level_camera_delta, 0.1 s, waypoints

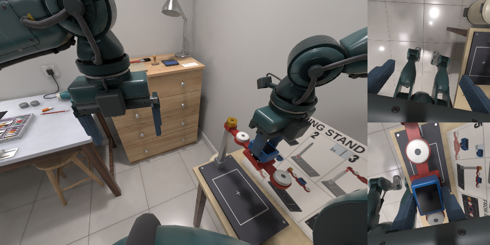R 202 277 236, 3 100 5, 93 -5 37, 42. L -115 211 217, 0 100 0, 98 0 22, 110. Base. Camera 1337, 0 64 77, 100 0 0

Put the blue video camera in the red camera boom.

R500504500500500500490 L500500500 B500500500
